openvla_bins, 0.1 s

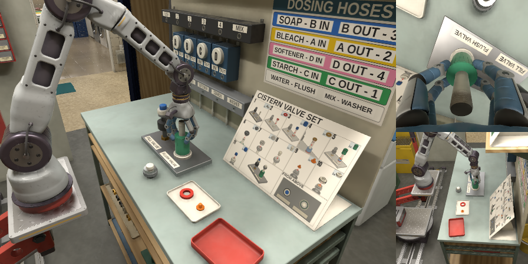R -61 18 1023, 0 88 48, -89 -22 40, 39, tips 19 -28 146, 18 27 146, -18 27 146, -18 -28 146. Camera 621, 0 -87 -49

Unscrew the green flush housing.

128 128 128 128 97 111 80 128 126 128 128 130 128 128 130 128 128 126 128
